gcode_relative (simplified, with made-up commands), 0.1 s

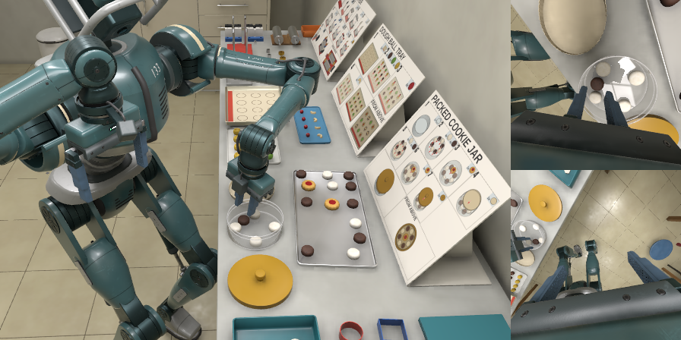R 324 -230 330, 0 0 -100, 0 -100 0, 110. L 360 86 63, -17 2 -99, 98 -11 -17, 32. Base. Camera 886 -596 821, -47 65 -60, 80 60 1

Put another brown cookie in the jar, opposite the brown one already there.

T2 G91 G1 X14.4 Y0.7 Z9.4 A-0.1 B-0.8 C-1.9 S38.1
